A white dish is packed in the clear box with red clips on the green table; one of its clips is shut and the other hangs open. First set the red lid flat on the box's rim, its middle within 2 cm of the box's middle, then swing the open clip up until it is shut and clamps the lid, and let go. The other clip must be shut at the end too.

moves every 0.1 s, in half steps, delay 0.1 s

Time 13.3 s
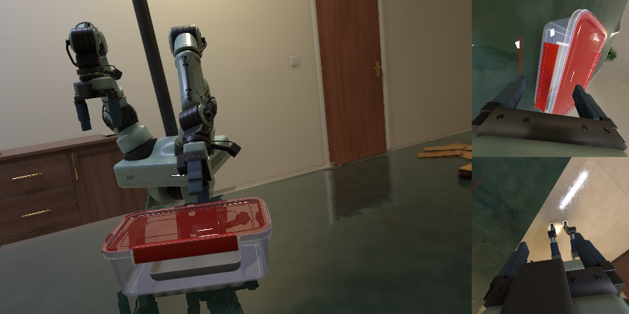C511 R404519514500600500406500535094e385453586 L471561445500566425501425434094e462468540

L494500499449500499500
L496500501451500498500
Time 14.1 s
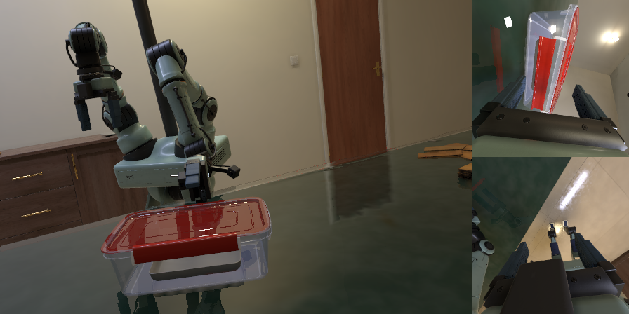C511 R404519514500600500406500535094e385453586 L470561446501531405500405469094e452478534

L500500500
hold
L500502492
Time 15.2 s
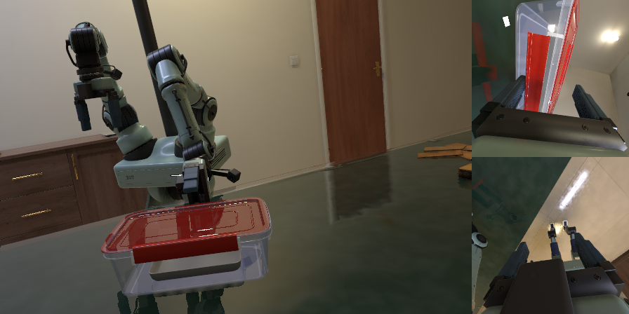C511 R404519514500600500406500535094e385453586 L470561437501531405500405469094e452481532

L500484518
L500480520
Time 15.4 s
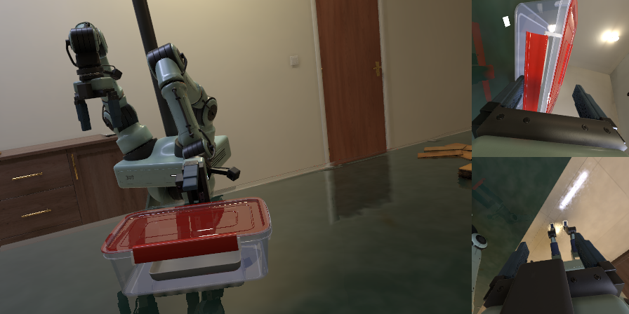C511 R404519514500600500406500535094e385453586 L470560439501531405500405469094e452480533

L499478523
L500474518
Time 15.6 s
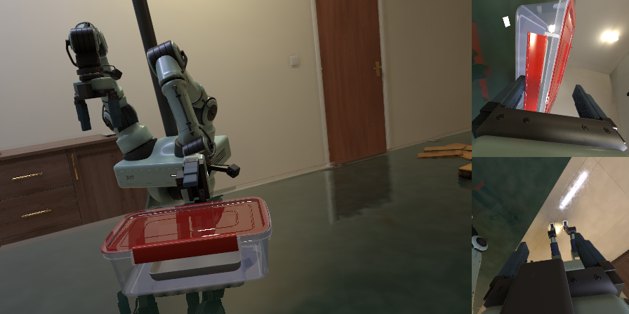C511 R404519514500600500406500535094e385453586 L470558440501531405500405469094e453477534

L499470516
L500468508
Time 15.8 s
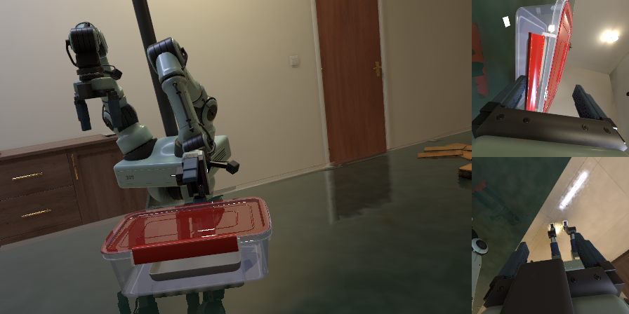C511 R404519514500600500406500535094e385453586 L470556442501531405500405469094e453475536

L501466504
L501466496
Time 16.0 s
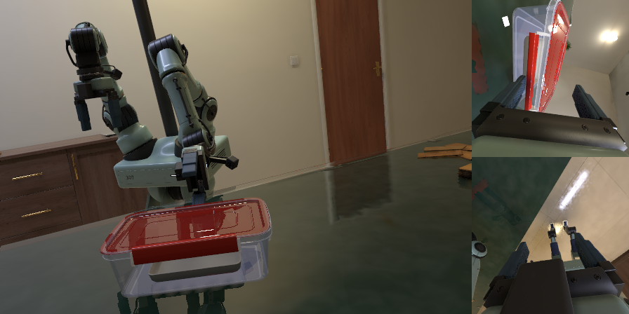C511 R404519514500600500406500535094e385453586 L470553442501531405500405469094e454473537

L500468492
L499474488
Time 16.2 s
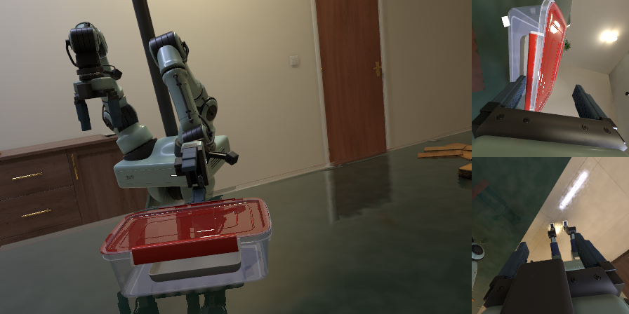C511 R404519514500600500406500535094e385453586 L470551442501531405500405469094e454471538

L499480484
L500486482
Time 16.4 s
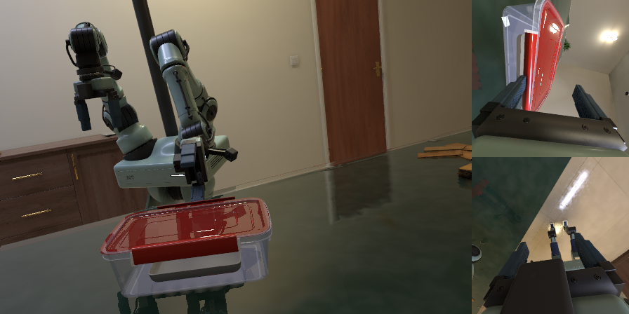C511 R404519514500600500406500535094e385453586 L470549441501531405500405469094e455470539

L500494482
L501498485
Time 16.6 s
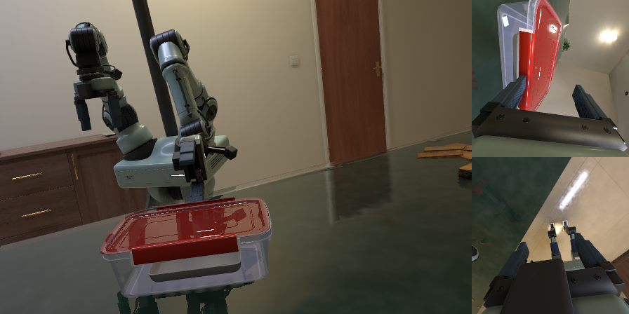C511 R404519514500600500406500535094e385453586 L470548439501531405500405469094e455470539

hold
hold
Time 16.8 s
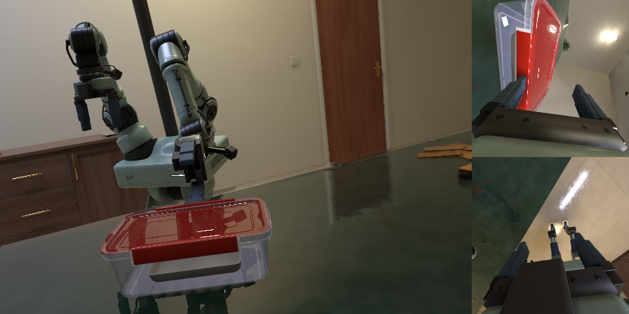C511 R404519514500600500406500535094e385453586 L470548438501531405500405469094e455471538

hold
L499494513
L499486525
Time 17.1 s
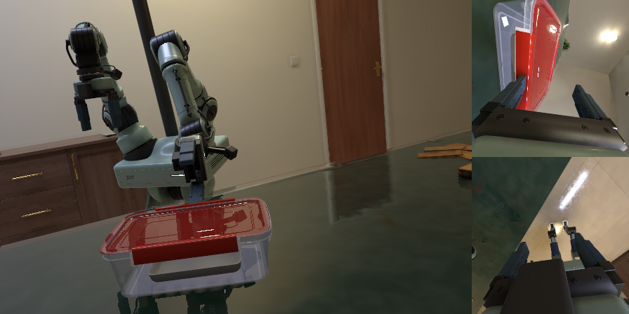C511 R404519514500600500406500535094e385453586 L470548438501531405500405469094e455471539

L499470545
L501454561
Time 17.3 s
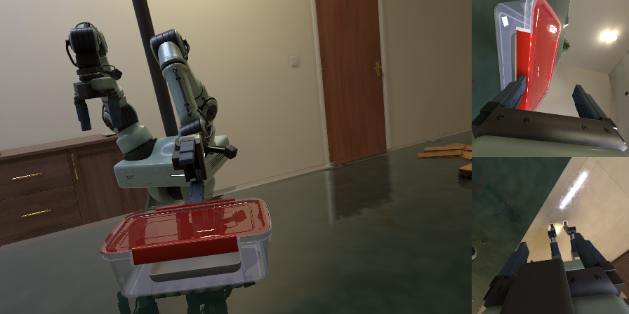C511 R404519514500600500406500535094e385453586 L470547440501531405500405469094e455468541

L501440571
L500436576
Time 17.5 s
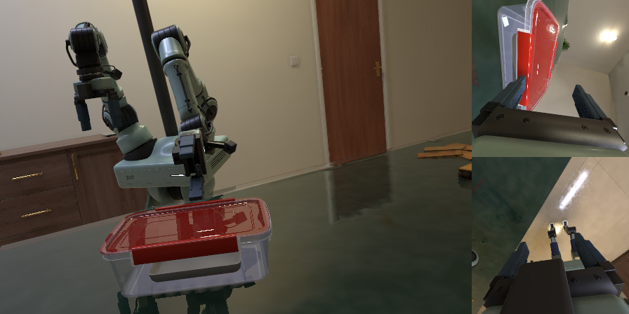C511 R404519514500600500406500535094e385453586 L470543445501531405500405469094e457462545

L500442566
L499456551
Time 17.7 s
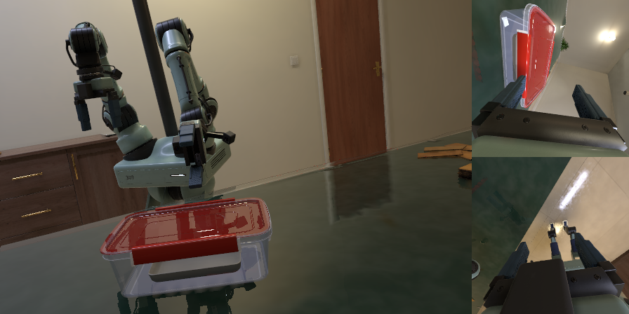C511 R404519514500600500406500535094e385453586 L470537452501531405500405469094e461457551

L498474531
hold
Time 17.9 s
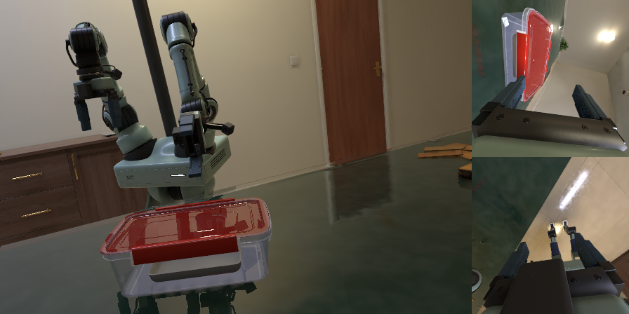C511 R404519514500600500406500535094e385453586 L470534456501531405500405469094e463454555

L501496504
hold
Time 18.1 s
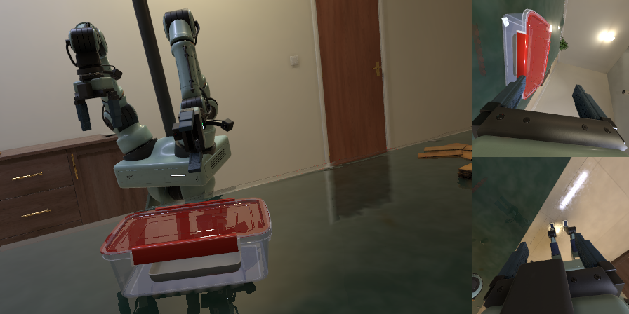C511 R404519514500600500406500535094e385453586 L470533457501531405500405469094e463453556

hold
hold
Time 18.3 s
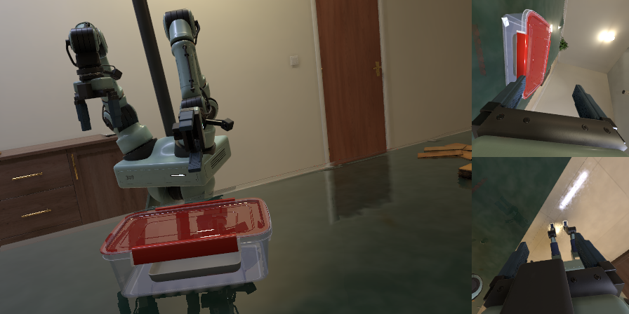C511 R404519514500600500406500535094e385453586 L470533457501531405500405469094e464453556

hold
hold
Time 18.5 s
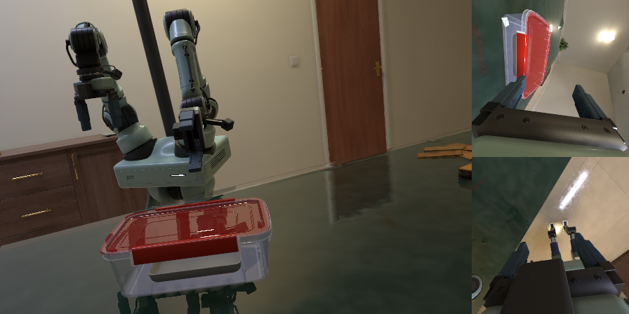C511 R404519514500600500406500535094e385453586 L470533457501531405500405469094e464453556

hold
hold
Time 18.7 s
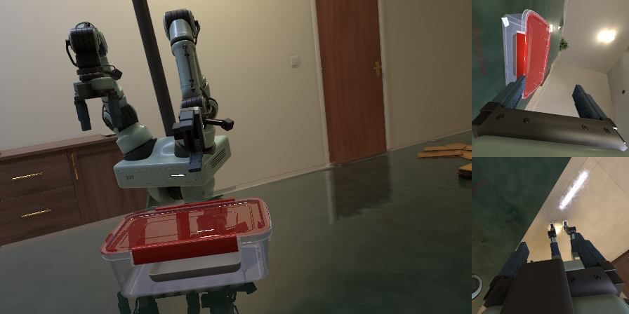C511 R404519514500600500406500535094e385453586 L470533457501531405500405469094e464453556

hold
hold
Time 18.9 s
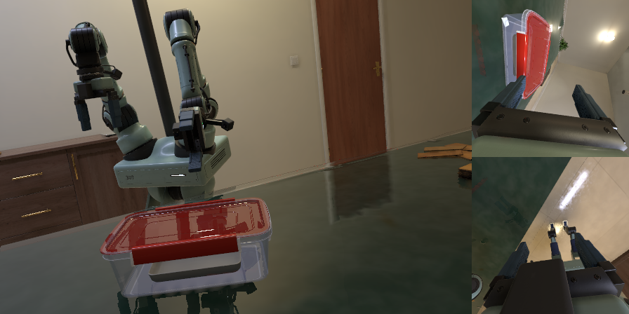C511 R404519514500600500406500535094e385453586 L470533457501531405500405469094e464453556

done
